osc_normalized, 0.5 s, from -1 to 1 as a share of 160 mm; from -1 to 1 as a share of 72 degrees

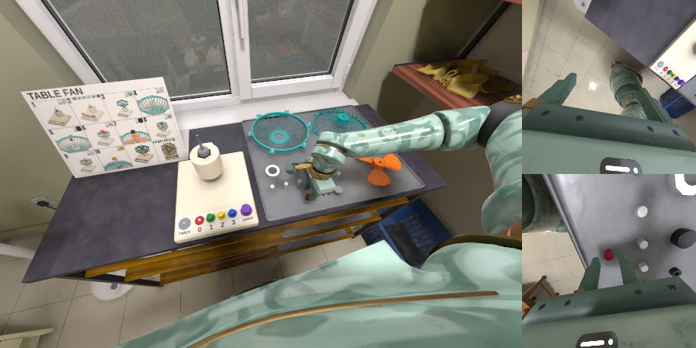R 364 -268 46, 1 0 -100, 100 -10 1, 33. L 305 417 386, 0 -1 -100, 28 -96 0, 110. Base. Head -18 55. Camera 144 -23 558, 55 -18 -82, -32 -95 0

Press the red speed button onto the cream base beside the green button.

[0.000, -0.003, -0.124, 0.000, 0.000, 0.000, 0.40, 0.000, 0.000, 0.000, 0.000, 0.000, 0.000, -1.00, 0.000, 0.000, 0.000, 0.000, 0.000]
